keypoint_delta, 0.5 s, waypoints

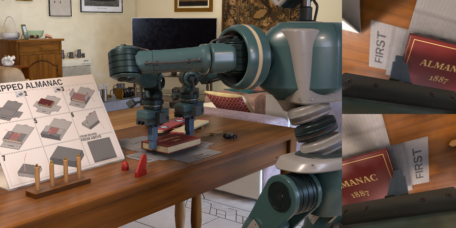R 67 409 1851, 2 100 1, 66 -2 75, 0. L -59 408 1701, -1 100 -3, 65 3 76, 0. Base. Camera 445, 0 18 98, 100 0 0

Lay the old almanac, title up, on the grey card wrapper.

R503509497493499492499500499 L499508500503500504503501504 B500500500
